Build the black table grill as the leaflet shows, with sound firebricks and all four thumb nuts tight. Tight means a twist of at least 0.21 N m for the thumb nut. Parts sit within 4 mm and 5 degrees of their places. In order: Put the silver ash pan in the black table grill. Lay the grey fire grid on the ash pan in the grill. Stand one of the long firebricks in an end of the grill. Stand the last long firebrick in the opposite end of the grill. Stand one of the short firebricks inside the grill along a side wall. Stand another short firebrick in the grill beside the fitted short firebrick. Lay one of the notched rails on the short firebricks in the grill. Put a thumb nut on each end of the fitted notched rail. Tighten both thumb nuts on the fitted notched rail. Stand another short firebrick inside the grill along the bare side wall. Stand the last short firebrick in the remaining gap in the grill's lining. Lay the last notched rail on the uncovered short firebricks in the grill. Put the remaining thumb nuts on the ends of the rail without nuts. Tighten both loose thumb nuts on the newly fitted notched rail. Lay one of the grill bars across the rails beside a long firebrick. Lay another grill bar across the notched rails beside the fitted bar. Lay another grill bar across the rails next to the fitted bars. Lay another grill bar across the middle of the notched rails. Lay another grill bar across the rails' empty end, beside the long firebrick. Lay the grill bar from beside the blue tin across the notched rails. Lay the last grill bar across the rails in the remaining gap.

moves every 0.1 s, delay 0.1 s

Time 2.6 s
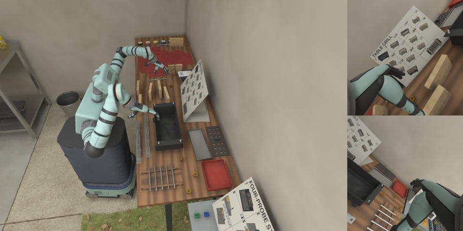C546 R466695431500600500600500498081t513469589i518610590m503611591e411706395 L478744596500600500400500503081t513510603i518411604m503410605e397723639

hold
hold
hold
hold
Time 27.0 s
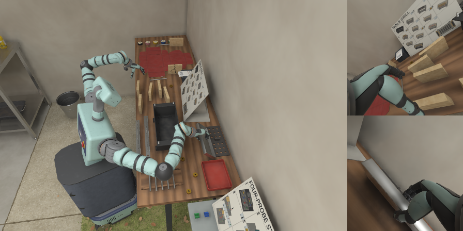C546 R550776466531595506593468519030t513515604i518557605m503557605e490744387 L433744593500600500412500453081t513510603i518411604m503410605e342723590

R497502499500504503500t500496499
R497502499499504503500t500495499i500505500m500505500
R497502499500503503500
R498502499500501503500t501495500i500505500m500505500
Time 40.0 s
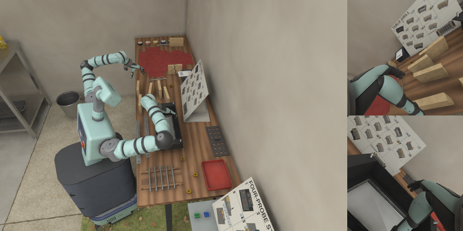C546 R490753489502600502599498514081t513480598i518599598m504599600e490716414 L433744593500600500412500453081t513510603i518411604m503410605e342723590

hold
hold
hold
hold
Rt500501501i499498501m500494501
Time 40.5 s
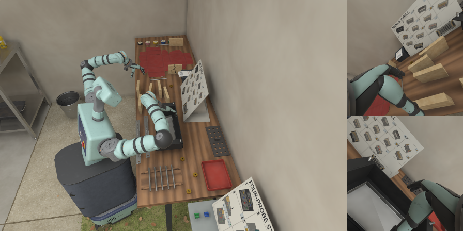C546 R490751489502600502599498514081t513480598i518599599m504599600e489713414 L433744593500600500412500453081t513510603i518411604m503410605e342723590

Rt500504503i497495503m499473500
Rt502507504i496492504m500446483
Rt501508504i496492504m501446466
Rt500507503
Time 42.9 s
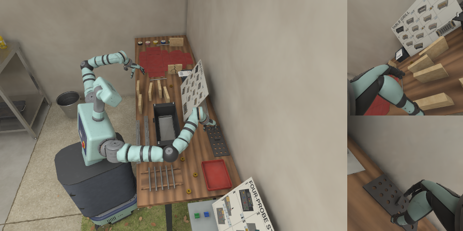C546 R563769476499600500599501514033t513508605i513571606m505536562e497742412 L433744593500600500412500453081t513510603i518411604m503410605e342723590

R530523493
R517522496500500499500
R507513498
hold
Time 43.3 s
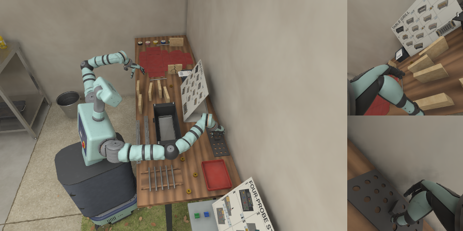C546 R575780473499600500599501514033t513508605i513571606m505536562e498747419 L433744593500600500412500453081t513510603i518411604m503410605e342723590

R499498500
hold
hold
R499505499
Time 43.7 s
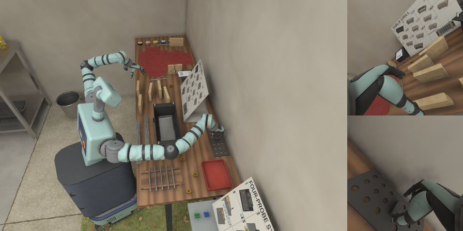C546 R575780473500600500599500514033t513508605i513571606m505536562e498748420 L433744593500600500412500453081t513510603i518411604m503410605e342723590

R499512499t500502500i500498500
R499514499t500504500i500496500
R500513499t501519497i502482497m500500498
R499507499t500502500i500498500m500501500
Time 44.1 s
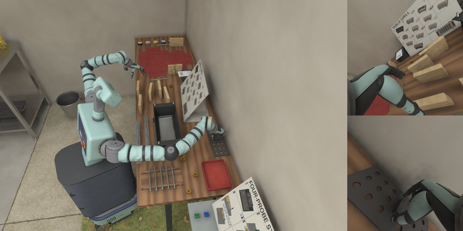C546 R576785473500600500599500514030t513510605i513568606m505536562e498750419 L433744593500600500412500453081t513510603i518411604m503410605e342723590

Ri499503500m500500501
R499499499t499494500m500500501
Rt499501500i499497500
Rt500505500i500495500
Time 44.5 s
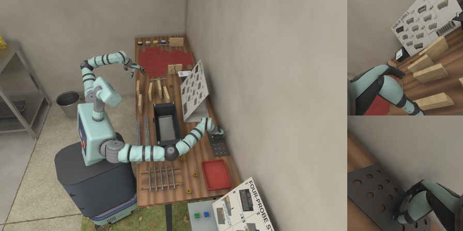C546 R576787473500600500599500514028t513511605i512567605m505537562e498751419 L433744593500600500412500453081t513510603i518411604m503410605e342723590

hold
Rt500505500i500494500
Rt500500499i500494500
Rt500499500i500494500
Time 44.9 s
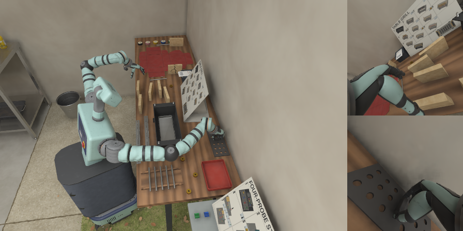C546 R576787473500600500599500514021t513515605i512561606m505537562e498751419 L433744593500600500412500453081t513510603i518411604m503410605e342723590

Rt500510498i501491498
Rt503528492i504476491m500500498
Rt505542482i507464481m500500497
Rt505544479i507461478
Rm500500497
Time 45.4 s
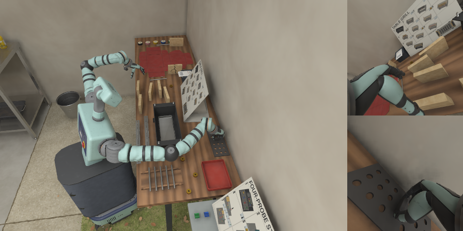C546 R576787473500600500599500514018t513516604i513558605m505537561e498751419 L433744593500600500412500453081t513510603i518411604m503410605e342723590

Ri507461478m500500497
hold
Rm500500497
hold
R498496499
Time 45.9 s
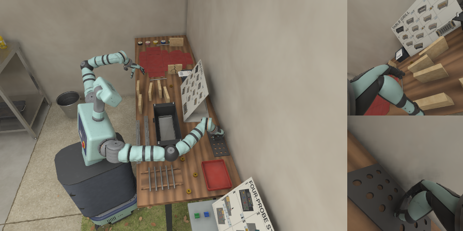C546 R576787473500600500599500514018t513517604i513559605m505537557e498751419 L433744593500600500412500453081t513510603i518411604m503410605e342723590

R496484499m500500498
R492469498
R483455498
R473447497
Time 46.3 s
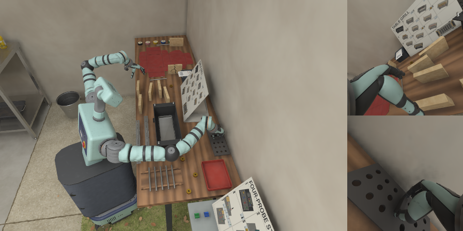C546 R575782473499600500599501514018t512517604i513559605m505537554e498749418 L434745593500600500412500453081t513510603i518411604m503410605e342723590

R465449497t506543479i507460477m500501499
R460456498
R456464500e495481485
R454467501e495482487
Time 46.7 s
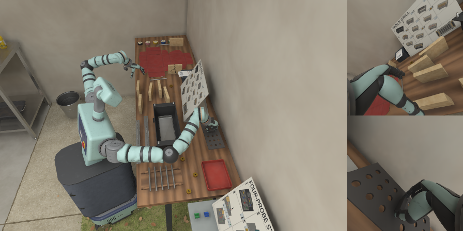C546 R561763472501600500599499514018t512517604i513559605m505537553e497741409 L433744593500600500412500453081t513510603i518411604m503410605e342723590

R451470501e495482489
R449475502e495482491
R449477504e494480493
R448481506
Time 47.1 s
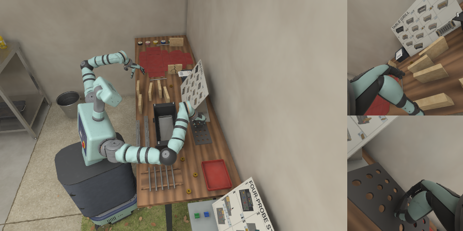C546 R540753473501600500599499514018t512517604i513559605m505538553e494733402 L433744593500600500412500453081t513510603i518411604m503410605e342723590

R447485508
R447489510
R448494512
R449500515
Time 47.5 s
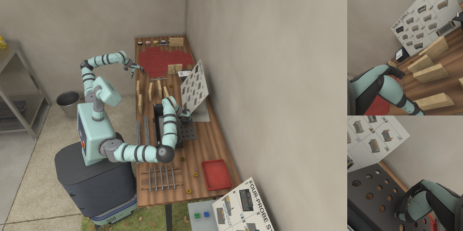C546 R518748477501600500599499514018t512517604i513559605m505538553e491725401 L433744593500600500412500453081t513510603i518411604m503410605e342723590

R453508518
R458517520
R467529519
R477537516e510515525
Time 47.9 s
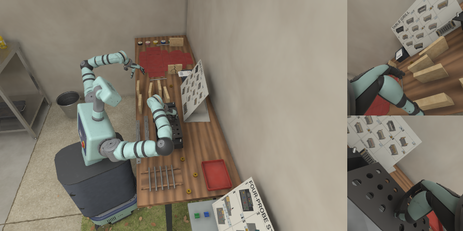C546 R497754484500600500599500514018t513517604i513559605m505538553e491719408 L433744593500600500412500453081t513510603i518411604m503410605e342723590

R487536510
R494529504
R497513500
R498500498
